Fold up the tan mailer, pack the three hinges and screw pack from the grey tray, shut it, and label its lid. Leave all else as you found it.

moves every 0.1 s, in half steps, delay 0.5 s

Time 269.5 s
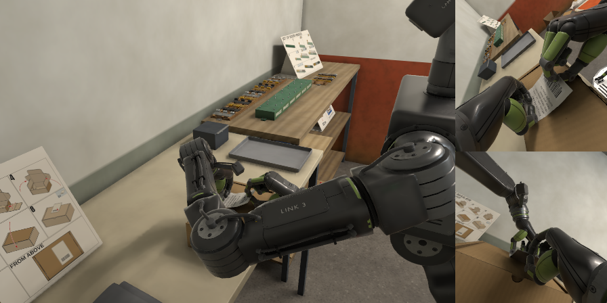C526 R511628447415548522458414529000t519538607i522549608m507545563r490543556l478542551e626644467 L494636455500600501457501409000t517464605i519443606m506457574r490460566l479461560e497594361

R516482492m500498507r500498506l500499504 Lt501502503i498493505
R522482489t500498496m499500506r500499503l500499502
R525484488t500502495i499500500l500500502
R527488487t501504494m500501503r500500502l500500502 Lt499503502
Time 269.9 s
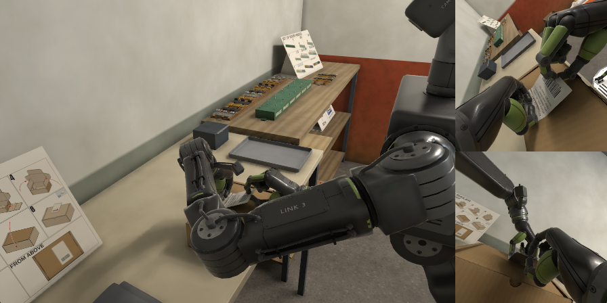C526 R511626446415548522458414529002t518532609i521554609m507545563r490543556l478542551e626644467 L494636454500600501457501410000t517464606i519443606m506457574r490460566l479461560e497594361

R531490487t501505496
R535494489t501506498r500500502l500500502 Lt498503502
R544494494t500506500r500500502l501500501
R555494506r500500502l501500501 Lt498503501
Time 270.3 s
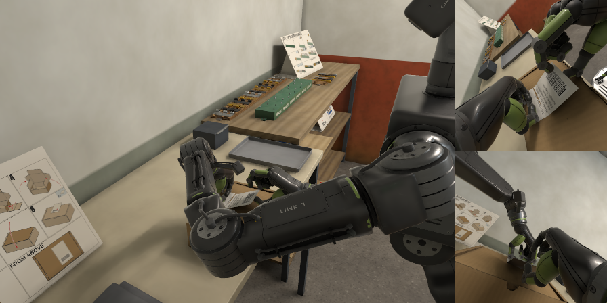C526 R513624446415548523458414529016t517521610i518563608m506543571r490541562l478540555e627644466 L494636455500600501457501410000t519464606i518441608m506457574r490460566l479461560e497594361

R553488543e550482547 Li499497503
R543484582t500501501r500499501l500499501e546476575
R535482601t500500502e544468590
R532480600e543460590 Lt500501501i499498503
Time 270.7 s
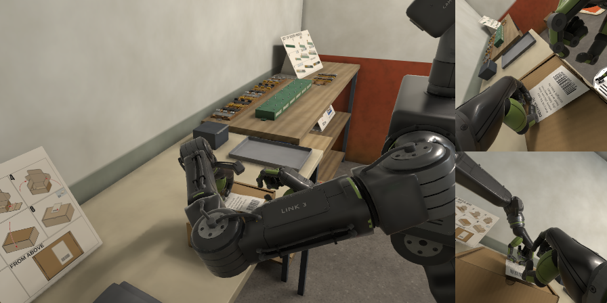C526 R519622443415548522458414529011t517527604i518563608m506544574r490541564l478540557e632644465 L494636455500600502457501409001t518464607i518440608m506457574r490460566l479461560e497594361

R525482581e535460574
R518486558500502500500e524466553
R509492531 Li499498502
Lt500499500
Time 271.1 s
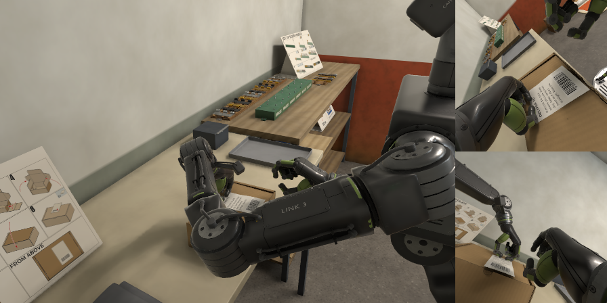C526 R530620451415548522458414529007t517531605i518563608m507544574r490541566l478540559e643640474 L494636455500600502458502409002t517466607i518440608m506457574r490460566l479461560e497594361

hold
Lt501499500
Lt501499499i500502500
Lt501496498i501504498m500500497r500500498l500500498
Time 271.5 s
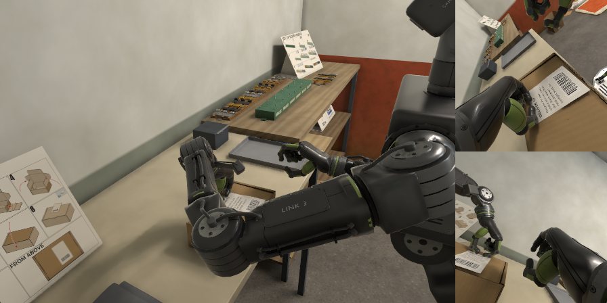C526 R536617470415548522458414529007t517531607i518563608m507544574r490540566l478539559e651632491 L494636455500600501458501409003t517466607i518441608m506457574r490460566l479461560e497594361

R497500499 Lt501496498i501505498r500500497l501500497
R496502497 Lm500500497r500500497
Lm500500497r500500497l501499497
Lm500500497r500500497
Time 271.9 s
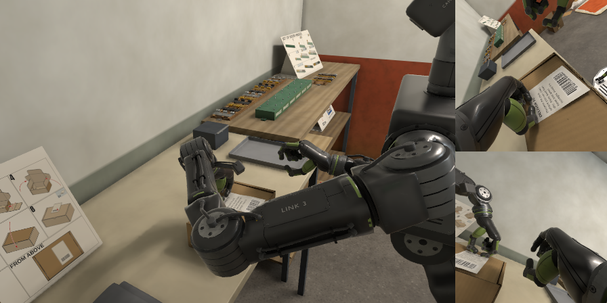C526 R536617471415548522458414529007t517531607i518563608m507544574r490540566l478539559e651631492 L494636455500600501458501409002t517466607i518441608m506457574r490460566l479461560e497594361

Li500500501m500500497r500500497l500500498
Lt500501501i500499502m500500497r500499497l500500498
L507508492t499502501i499498502m500499499r500499499
L518508487m500500501r500499501l500500501
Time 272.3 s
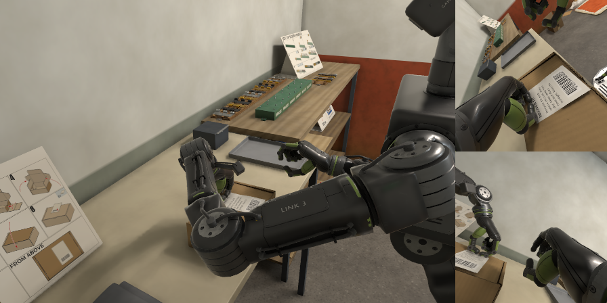C526 R535617471415549522458414529007t517531607i518563608m507544574r490540566l478539559e651631491 L494637455500600501457501410000t518462604i519445605m506457571r490460563l479461557e498594361

L529508481i499497502m500500503r500500502l500500502
L539508479t500502501m500500503r500500503l500500503e501500475
L545508478m500500503
L547508477r500500502
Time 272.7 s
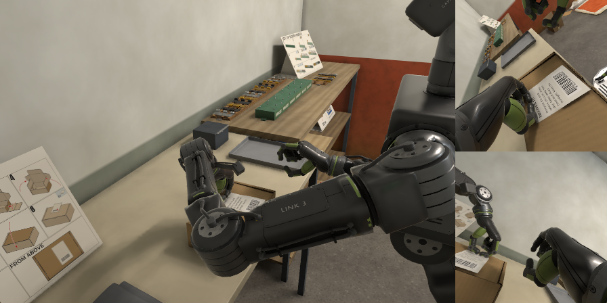C526 R535617471415548522458414529007t517531607i518563608m507544574r490540566l478539559e651631491 L494637455500600501458501409000t518461604i519445605m506457567r490460559l479460554e498594361

L545508478m500500502
L545510478t501499501i500500502
L545510478t501499500m500500499r500500499
R502498499 L545508478m500500498l501500499
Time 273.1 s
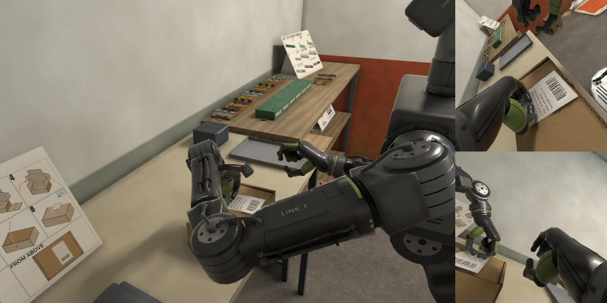C526 R535617471415549522458414529007t517531607i518563608m507544574r490540566l478539559e651631491 L500637452500600501458501409000t517463605i519443606m506456569r490459562l478460556e498594358

L536508482r500500498
L519508488t500501501r500500499
Li499498502
Lt500502501m500500501r500500501l500500501
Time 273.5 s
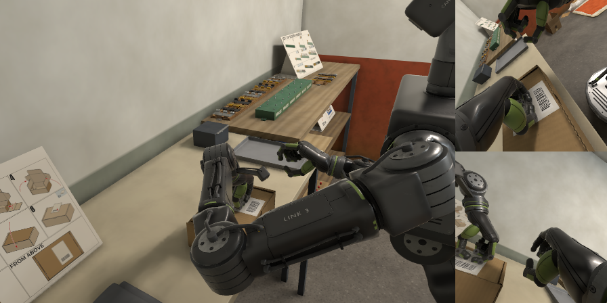C526 R535617471415548522458414529007t517531607i518563608m507544574r490540566l478539559e651631491 L509637448500600501458501409000t517463605i519444606m506457571r490459563l478460557e498595353

Lm500500502
R488502517500500491500t499489501i498512500 L503496496t500504503i499495503r500500502
R469508549500498473500t498485502i498516501 L502480495t499512507i498487507m500500502r500500502l500500502
R458504572500498460500e433468594 L492466484500494500500t497521509i497479508m500500502
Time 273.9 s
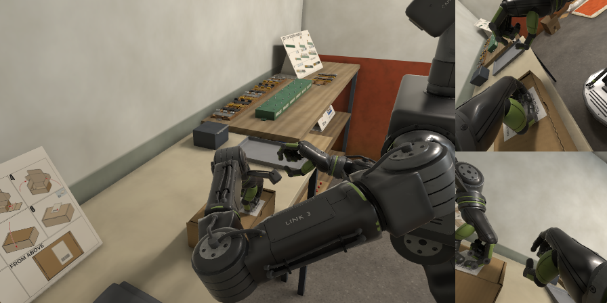C526 R535617471415548522458414529007t517531607i518563608m507544574r490540566l478539559e651631491 L515637446500600501458501409000t518462605i519445606m506457570r490459562l479460556e499596350

R460492582500498455500t499492500e420446613 L476462465499486498500t497520507i497477507m500500502r499500502l500500502
R469484578500498455500 L460466446497480495500t497514504m500500502
R480482559498498461500t500498500i500501500 L448464426498474492500t498509501l500501501
R491484540499498471500 L441462409498468492500r500500501
R500490518499498485500 L439462403498464492500e526460409
